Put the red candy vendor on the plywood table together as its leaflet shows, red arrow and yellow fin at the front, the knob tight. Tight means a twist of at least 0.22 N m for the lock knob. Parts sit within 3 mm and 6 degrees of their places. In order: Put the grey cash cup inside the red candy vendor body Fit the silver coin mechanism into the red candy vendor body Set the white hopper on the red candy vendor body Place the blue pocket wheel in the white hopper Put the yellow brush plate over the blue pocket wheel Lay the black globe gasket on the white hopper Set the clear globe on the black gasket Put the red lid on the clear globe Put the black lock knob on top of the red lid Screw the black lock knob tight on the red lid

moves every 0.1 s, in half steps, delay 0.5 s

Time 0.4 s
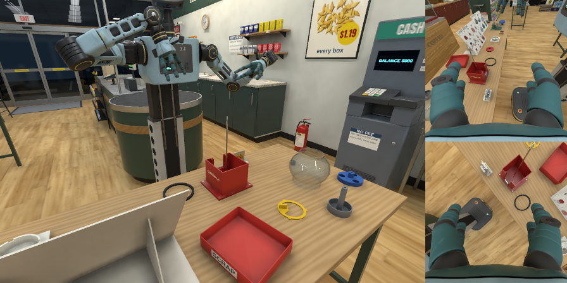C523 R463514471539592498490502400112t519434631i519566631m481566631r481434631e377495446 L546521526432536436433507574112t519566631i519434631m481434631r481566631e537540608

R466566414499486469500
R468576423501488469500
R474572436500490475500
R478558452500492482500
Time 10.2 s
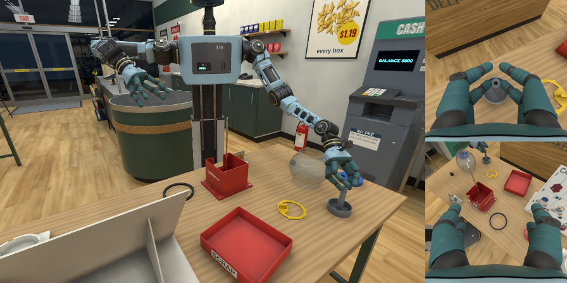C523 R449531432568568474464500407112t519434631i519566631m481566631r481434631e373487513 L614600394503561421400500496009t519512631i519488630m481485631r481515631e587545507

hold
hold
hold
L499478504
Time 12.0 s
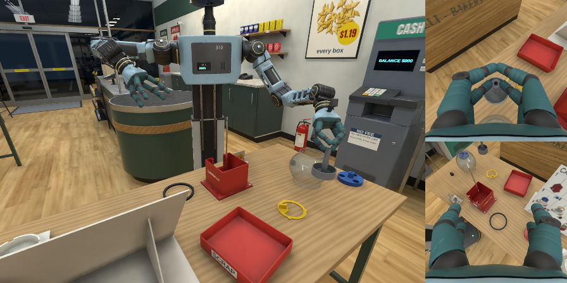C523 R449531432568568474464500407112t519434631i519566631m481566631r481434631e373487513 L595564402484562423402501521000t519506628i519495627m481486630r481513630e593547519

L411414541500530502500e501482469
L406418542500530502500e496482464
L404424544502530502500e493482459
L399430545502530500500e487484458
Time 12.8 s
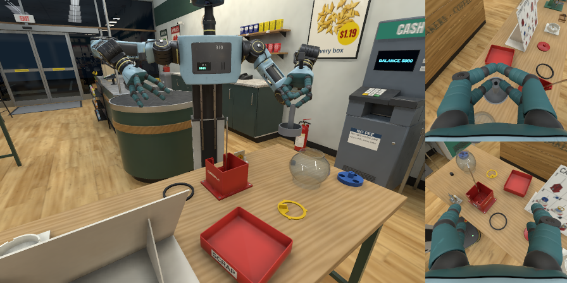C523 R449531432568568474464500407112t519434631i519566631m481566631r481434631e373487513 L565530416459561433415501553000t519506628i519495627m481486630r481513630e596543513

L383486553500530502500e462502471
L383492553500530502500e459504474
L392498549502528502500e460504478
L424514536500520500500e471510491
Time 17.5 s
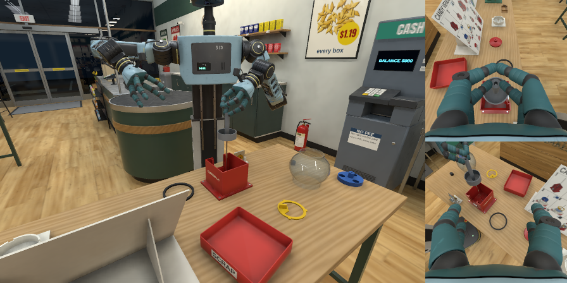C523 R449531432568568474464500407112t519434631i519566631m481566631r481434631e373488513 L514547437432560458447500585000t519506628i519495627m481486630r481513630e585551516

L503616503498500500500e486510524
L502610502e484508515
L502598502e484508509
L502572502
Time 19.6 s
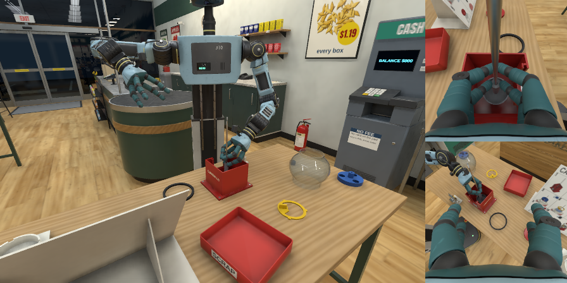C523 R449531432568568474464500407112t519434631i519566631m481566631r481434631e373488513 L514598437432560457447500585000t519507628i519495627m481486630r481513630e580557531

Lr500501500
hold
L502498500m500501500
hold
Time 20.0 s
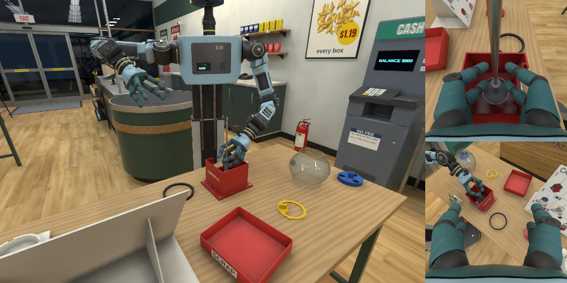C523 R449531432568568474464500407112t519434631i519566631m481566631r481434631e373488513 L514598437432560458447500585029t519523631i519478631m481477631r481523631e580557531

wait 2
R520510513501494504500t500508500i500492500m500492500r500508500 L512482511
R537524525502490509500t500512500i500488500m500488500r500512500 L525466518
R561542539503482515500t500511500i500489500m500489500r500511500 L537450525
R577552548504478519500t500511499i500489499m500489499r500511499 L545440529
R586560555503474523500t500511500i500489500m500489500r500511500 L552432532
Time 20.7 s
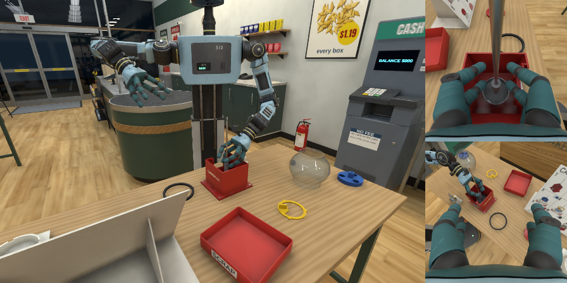C523 R449531432568568474464500407112t519434631i519566631m481566631r481434631e373488513 L514598437432560458447500585033t519525631i519476631m481475631r481525631e580557531

R590562556503474523500t500511500i500489500m500489500r500511500 L557428536e550476534
R589562557503474523500t500512500i500488500m500488500r500512500 L564420533502500500500e551472530
R589562557503474523500t500512500i500489500m500489500r500511500 L566412523
R589562557500474525500t500512500i500489500m500489500r500511500 L564404500502496498500
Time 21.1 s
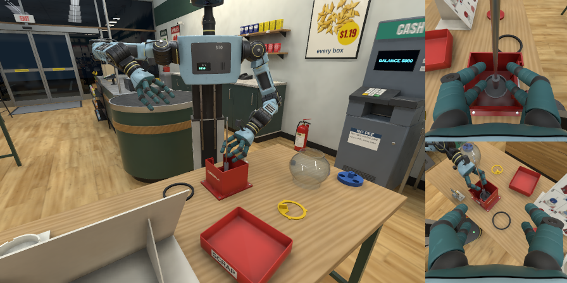C523 R456537437566573480472500404092t519446631i519554631m481554631r481446632e374490510 L519592440432560457447500585033t519525631i519476631m481475631r481525631e584556534

R590562556500474525500t500511500i500488500m500488500r500512500 L557402476503494497500
R590562556499474524500t500505500i500489500m500489500r500511500 L552400461503492495500
R589562557499474524500t500504500i500495500m500495500r500505500e594562423 L551398456503492495500e520476439
R589564557497474524500t500503499i500497499m500497499r500503499e602556429 L551396458503492495500e517474434
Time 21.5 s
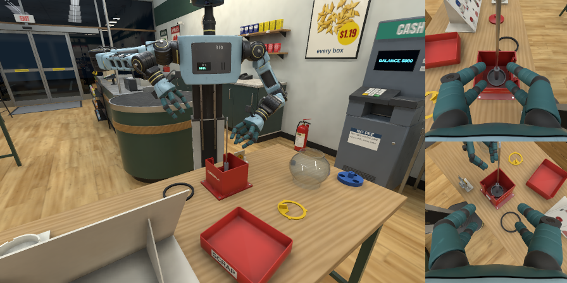C523 R473549447557582492488499401064t519461631i519541631m481541631r481459631e378500497 L529578446433560457446500584033t519525631i519475631m481475631r481525631e593552540

R589562559497474524500t500509498i500489497m500489497r500511497e611552437 L548398460503492495500e516470432
R589562559495474523500t500501500i500498500m500498500r500502500e619548447 L548400460503492495500e516464430
R589562559495474521500t500498501 L546406461505492495500e512462431
R589562557493474521500 L536422469
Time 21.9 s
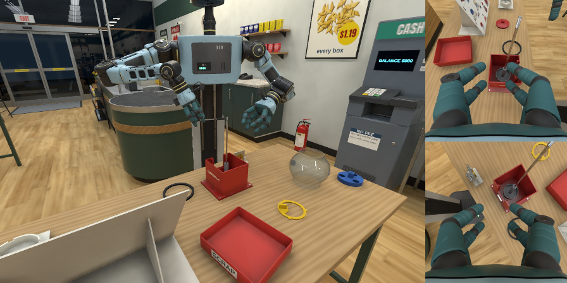C523 R489561457544590501505499400041t519472631i519529631m481529631r481471632e390514482 L540560441436563456443500582033t519525631i519475631m481475631r481525631e601546536

R587564559493474521500 L524444477503496497500
R587564559491474521500 L513468489
R587564561491474521500r500499500 L505484495
R587562559489474520500
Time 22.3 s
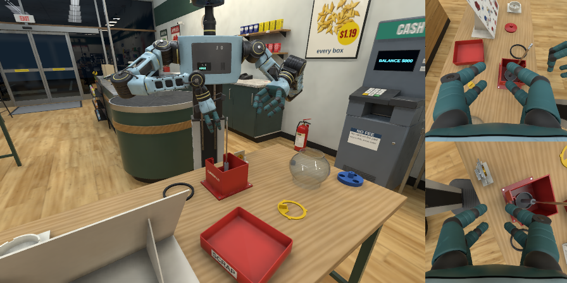C523 R505573468529596506522499402030t519477630i519523630m481523630r481477630e410524469 L549542433441567455439500579033t519525631i519475631m481475631r481525631e604541524

R582558556490476518500 L500496502
R566546544493480515500
R546534533496486509500
R524520520497492503500
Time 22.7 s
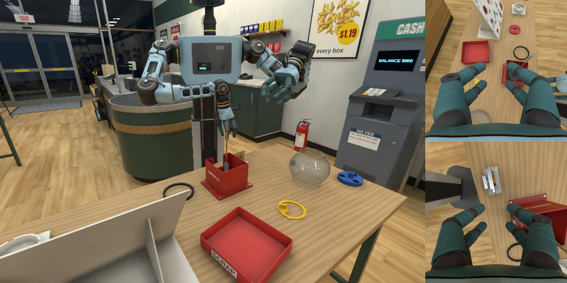C523 R521586478514599505538500408035t519474631i519525631m481525631r481475631e435531465 L554533429443569455437499578033t519525631i519475631m481475631r481525631e605536516

R510510510
hold
R500500502500500500500
hold
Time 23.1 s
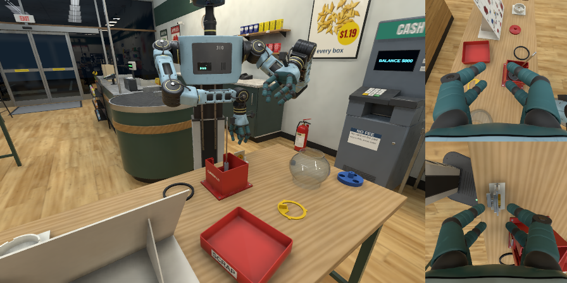C523 R536596487501600501551500414035t519474631i519525631m481525631r481474631e458534470 L555532429443569455437499578033t519525631i519475631m481475631r481525631e605535515

hold
hold
hold
hold
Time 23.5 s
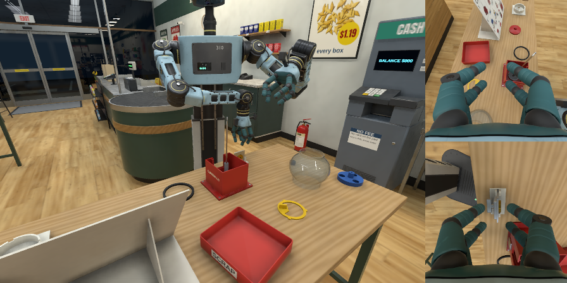C523 R538598489500600500553500415035t519474631i519525631m481525631r481474631e464534472 L554532429443569455437499578033t519525631i519475631m481475631r481525631e605535515

R496500501 L493498503
R494500501
hold
L496500501
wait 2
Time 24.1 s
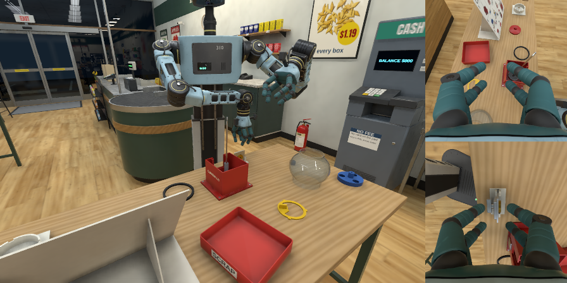C523 R538598489500600500553500415035t519474631i519525631m481525631r481474631e464534473 L554532429443569455437499578033t519525631i519475631m481475631r481525631e605535515

hold
R494516499t500503499i500496499m500496499r500504499
R489536495t500506499i500491498m500491498r500509498e493504503
R485554494t500502499i500497499m500497499r500503499e490510506
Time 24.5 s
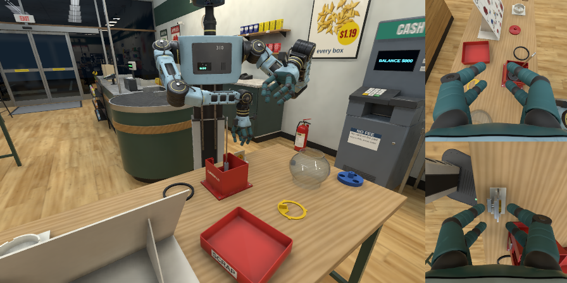C523 R537598489500600500553500415035t519474631i519525631m481525631r481474631e463534472 L554532429443569455437499578033t519525631i519475631m481475631r481525631e605535515

R485562494t500499501i500502501m500502501r500499501e492514508
R487556495t500498501i500504501m500504501
R491542496
R494526499r500499500
R496512501
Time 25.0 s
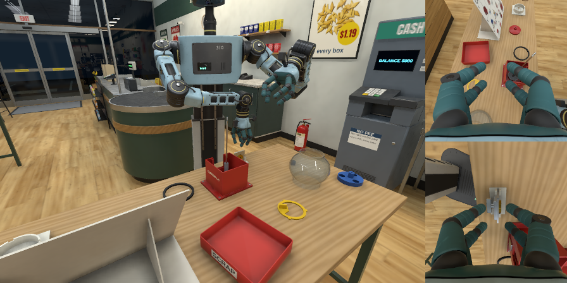C523 R537601488500600500553500415029t519477631i519522631m481522631r481477631e463535473 L554533429443569455437499578033t519525631i519475631m481475631r481525631e605535515

R498504502
hold
hold
hold
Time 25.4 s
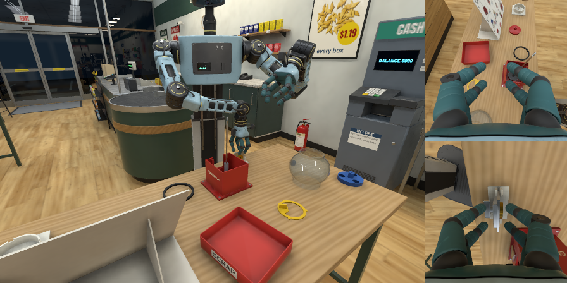C523 R535611487499600500553500415031t519476631i519523631m481523631r481477631e462538474 L554533429443569455437499578033t519525631i519475631m481475631r481525631e605535515

Rt500506500i500495500m500495500r500505500
hold
Rt500506500i500495500m500495500r500505500
Rt500506500i500495500m500495500r500505500
Rt500506500i500495500m500495500r500505500
Rt500506500i500495500m500495500r500505500
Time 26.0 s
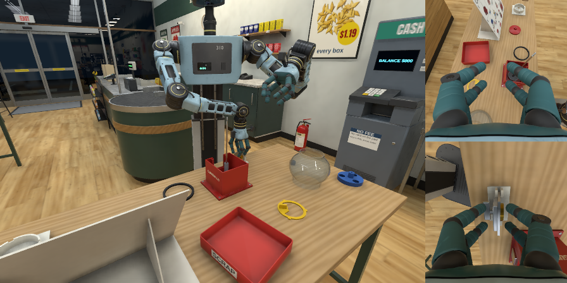C523 R535613487500600500553500415032t519476631i519524631m481524631r481476631e462538475 L554533429443569455437499578033t519525631i519475631m481475631r481525631e605535515

Rt500506500i500495500m500495500r500505500
Rt500506500i500495500m500495500r500505500
Rt500501499i500500499m500500499r500505500
Ri500500499m500501500r500505500
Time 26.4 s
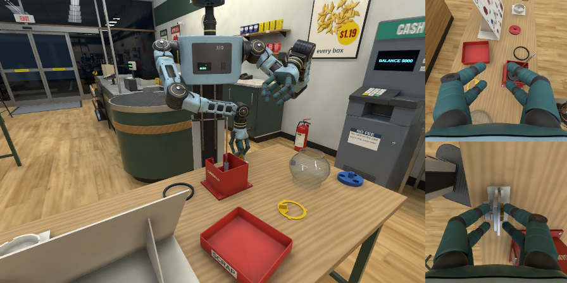C523 R535613487500600500553500415019t519484631i519518631m481518631r481482631e462538475 L554533429443569455437499578033t519525631i519475631m481475631r481525631e605535515

Rt500512495i500485494m500485494r500513494
Rt500520490i500471485m500471485r500524486
Rt500526485i500462476m500462475r500533476
Rm500464476
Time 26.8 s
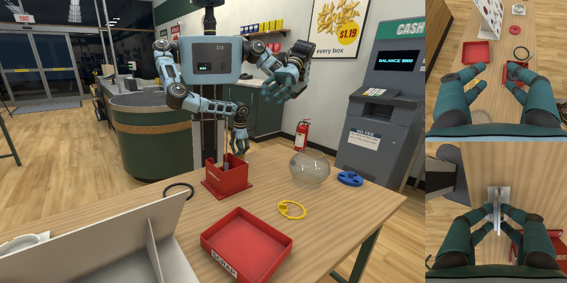C523 R535613487500600500553500415009t519489632i519514631m481514631r481487631e462538475 L554533429443569455437499578033t519525631i519475631m481475631r481525631e605535515

Rt500524486r500532477
hold
R498486502
R498466502
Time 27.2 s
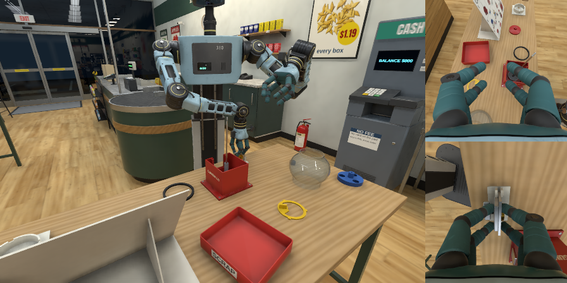C523 R535613487500600500553500415006t519491631i519514631m481513631r481490631e462538475 L554533429443569455437499578033t519525631i519475631m481475631r481525631e605535515

R496442499
R491424494
R482412481
R467406464e464460459
R456404449500500500500
R448406439
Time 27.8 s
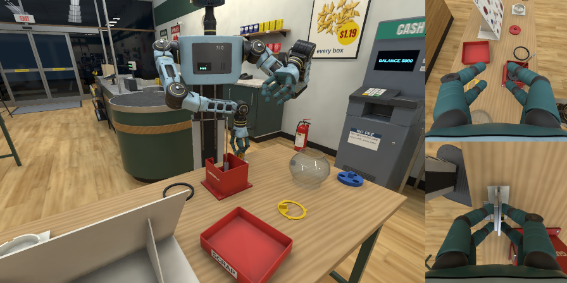C523 R535609487500600500553500415005t519492631i519513631m481512631r481491630e461538474 L554533429443569455437499578033t519525631i519475631m481475631r481525631e605535515

R444414432
R439422425
R433440417
R428460412
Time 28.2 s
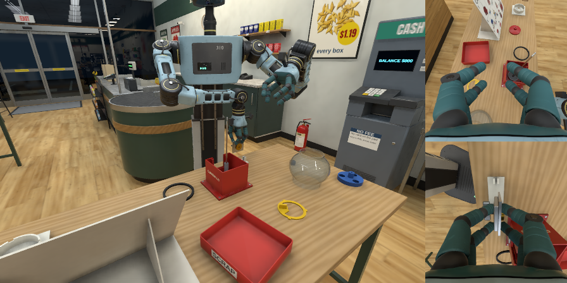C523 R531594482500600500553500415005t519492631i519513631m481512631r481491630e457533469 L554533429443568455437499578033t519525631i519475631m481475631r481525631e605535515

R428486412
R435510417
R450528439
R471538467
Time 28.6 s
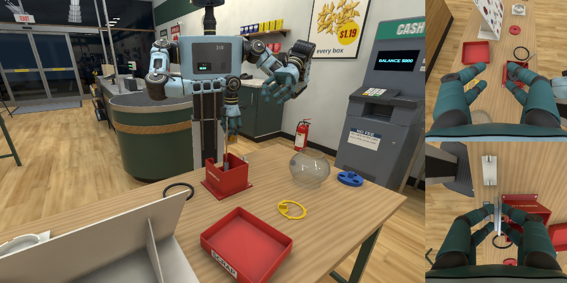C523 R521579469501600500553499415005t519492631i519513631m481512631r481491630e446525462 L554533429443568455437499578033t519525631i519475631m481475631r481525631e605535515

R488532489 L499498504
R498520500
R500508502
hold
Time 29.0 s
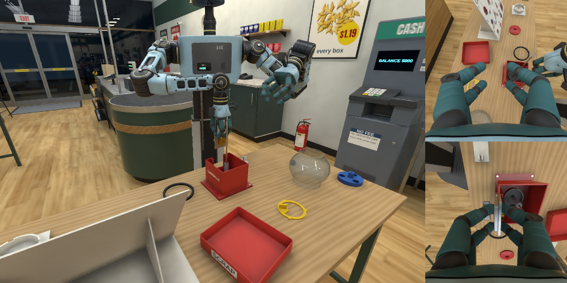C523 R509577453501600500553500415005t519492631i519513631m481512631r481491630e433521460 L554533429443569455437499578033t519525631i519475631m481475631r481525631e605535516

hold
hold
R499500504
R499504504498498500500
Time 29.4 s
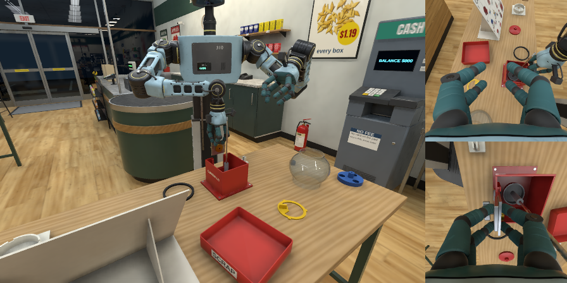C523 R507583451500600500553500415005t519492631i519513631m481512631r481491630e431523461 L554532429443569455437499578033t519525631i519475631m481475631r481525631e605535516

R501508504t500523487m500464476r500532477
R501510504498498500500
R501510504
R499510504e504498499
R498510502
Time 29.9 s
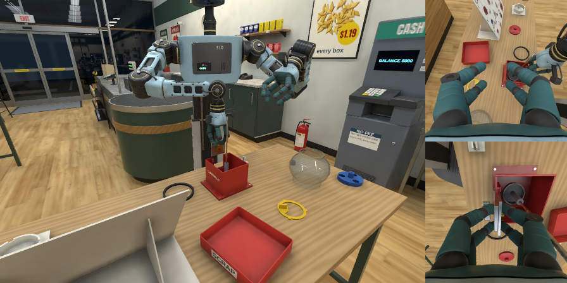C523 R507583451500600500553500415005t519492631i519513631m481512631r481491630e431523462 L554532429443569455437499578033t519525631i519475631m481475631r481525631e605535516

R498510502
R498508502
R500508502
R498506502
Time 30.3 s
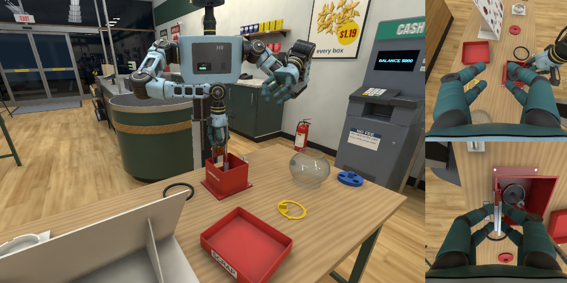C523 R507586451500600499554499416005t519492631i519513631m481512631r481491630e431524462 L554532429443569455437499578033t519525631i519475631m481475631r481525631e605535516

hold
hold
hold
R500518502
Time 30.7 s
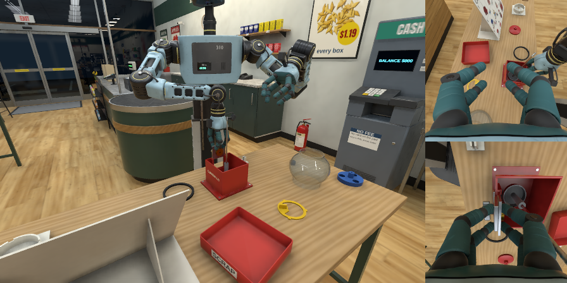C523 R507588451500600499554499416005t519492631i519513631m481512631r481491630e431524462 L554532429443569455437499578033t519525631i519475631m481475631r481525631e605535516

R500538502
R499554504
R500556502
R500546502
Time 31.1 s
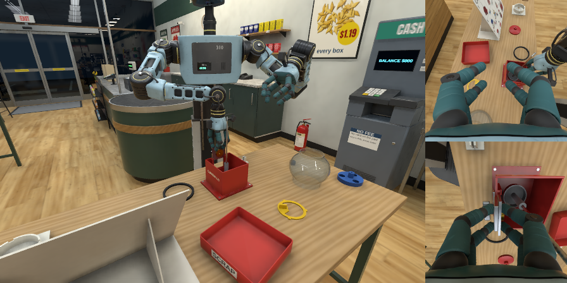C523 R507589451500600499554499416005t519491631i519513631m481512631r481491630e431524462 L554532429443569455437499578033t519525631i519475631m481475631r481525631e605535516

R498532502
R497518503
hold
hold
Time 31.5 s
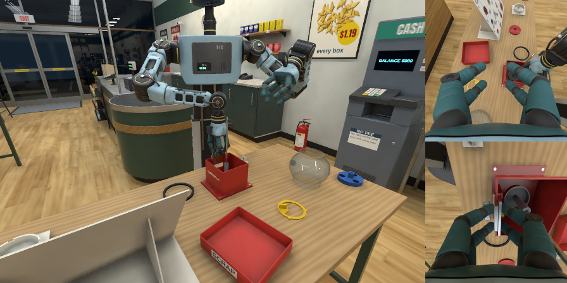C523 R507596451500600499554499416005t519491631i519513631m481512631r481491630e432527463 L554532429443569455437499578033t519525631i519475631m481475631r481525631e605535516

hold
R500498502
hold
Rt500522488m500464475r500533476
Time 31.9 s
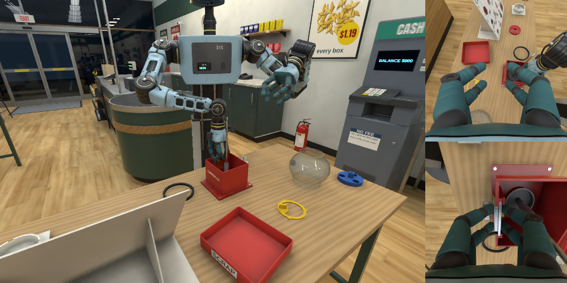C523 R507602451500600499554499416005t519491631i519513631m481512631r481491630e433529465 L554532429443569455437499578033t519525631i519475631m481475631r481525631e605535516

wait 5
Rt500521489i500465478m500465477r500532478
Rt500511495i500482491m500482491r500517491
Rt500499500i500501500m500501500r500499500
Rt500498500i500502500m500502500r500498500
Rt500496500i500504500m500504500r500496500
Rt500490500i500508500m500508500r500492500
Rt500490500i500508500r500491500
Rt500494500i500502500m500503500r500494500
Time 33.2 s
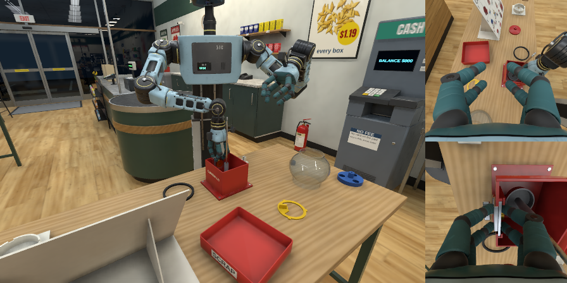C523 R507602451500600499554499416006t519491631i519513631m481513631r481490631e433529465 L554532429443569455437499578033t519525631i519475631m481475631r481525631e605535516

hold
hold
R495480503
R491458510
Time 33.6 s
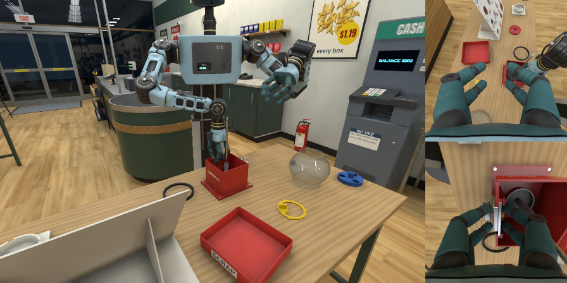C523 R507601451500600499554499416020t519483631i519519631m481519631r481484631e433529465 L554532429443569455437499578033t519525631i519475631m481475631r481525631e605535516

R478438532
R462430551500502500500
R445426543503508495500
R434424518509518488500
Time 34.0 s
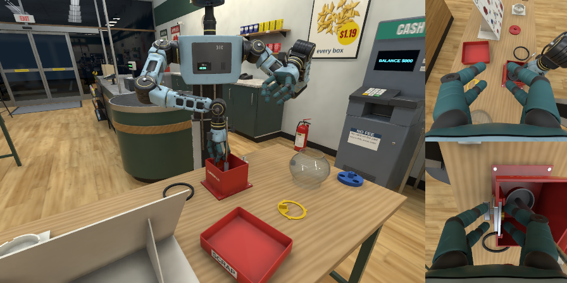C523 R507601451500600499554499416025t519480631i519520631m481521631r481480631e433529465 L554532429443569455437499578033t519525631i519475631m481475631r481525631e605535516

R432426484513524480500
R436432459513530478500
R439434445512532476500
R442436441512532474500
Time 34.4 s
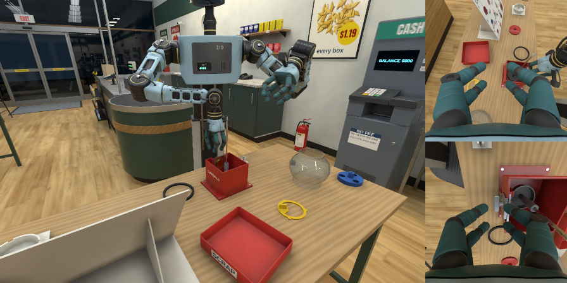C523 R503590457501600498554498416024t519480631i519520631m481520631r481480631e428527464 L554532429443568455437499578033t519525631i519475631m481475631r481525631e605535516

R442436441510532474500e426460534
R440436441508532473500
R440434439506532473500
R442436441504532472500
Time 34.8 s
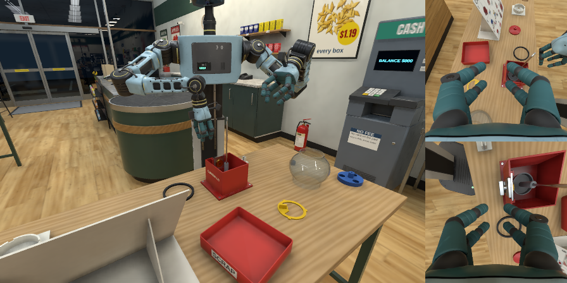C523 R491577454513599504540498408024t519480631i519520631m481520631r481480631e411521468 L553532429443569455437499578033t519525631i519475631m481475631r481525631e605535516

R442436441504532472500
R442436441502532472500
R442436441500532471500
R443436444498532471500
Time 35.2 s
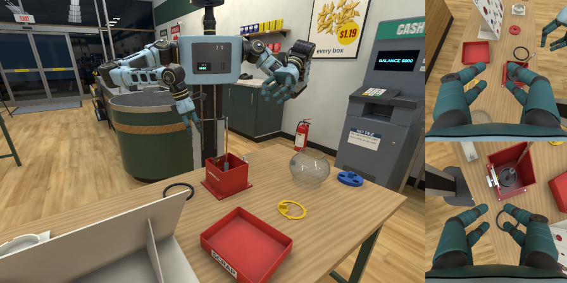C523 R481565443531595505520498402024t519480631i519520631m481520631r481480631e397515474 L554532429443569455437499578033t519525631i519475631m481475631r481525631e605535516

R443438444496532472500
R443438444496532472500
R445438446494530472500
R448440449494530474500
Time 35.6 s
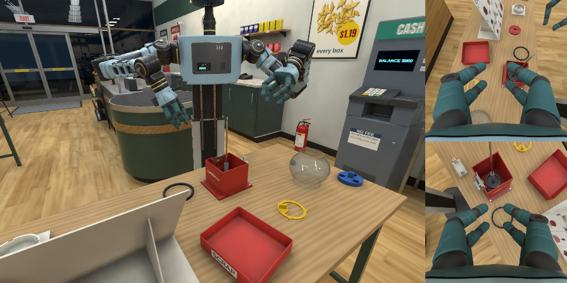C523 R471553431548588499500499400024t519480631i519520631m481520631r481480631e388509482 L553532429443569455437499578033t519525631i519475631m481475631r481525631e605535516

R458452458495524478500
R470464469495518485500
R483480484498510491500
R493490494
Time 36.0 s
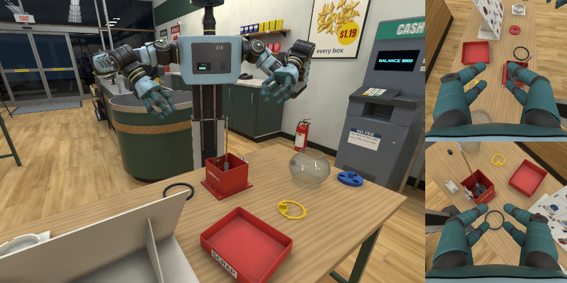C523 R461542420561578486479499402024t519480631i519520631m481520631r481480631e382504489 L553532429443569455437499578033t519525631i519475631m481475631r481525631e605535516

hold
hold
hold
hold
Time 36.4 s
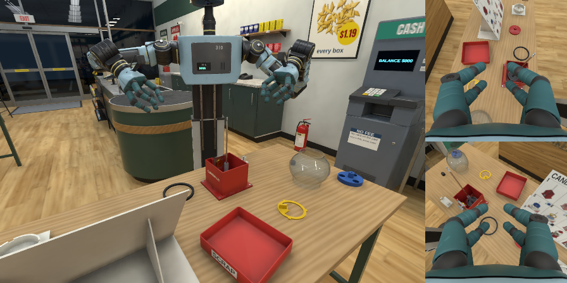C523 R453533413568569475466500406024t519480631i519520631m481520631r481480631e379501493 L553532429443569455437499578033t519525631i519475631m481475631r481525631e605535516

hold
R503500505
R505498505
hold
R502498502
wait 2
B501498500
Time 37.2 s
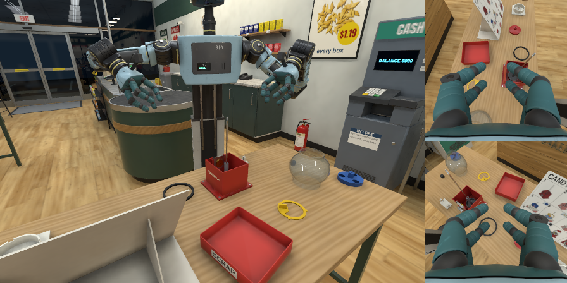C523 R453533412568569474465500406024t519480631i519520631m481520631r481480631e379501494 L553532429443569455437499578033t519525631i519475631m481475631r481525631e605535516

B503492500
B507482500
B511473501
B515465501
B517457501
